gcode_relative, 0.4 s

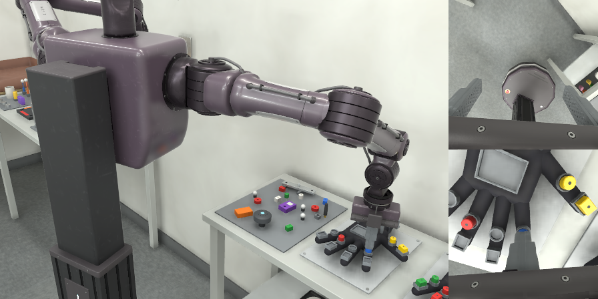R 302 -560 76, 1 -1 -100, 18 -98 1, 0. L 421 290 315, 0 -1 -100, 39 -92 1, 110. Base. Camera -678 -684 747, 79 45 -41, 50 -87 1

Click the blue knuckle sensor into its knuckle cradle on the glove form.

T1 G91 G1 X1.3 Y-1.2 Z9.8 A-0.4 B-0.1 C-0.2 S0.0
T2 G91 G1 X1.8 Y-1.0 Z-0.5
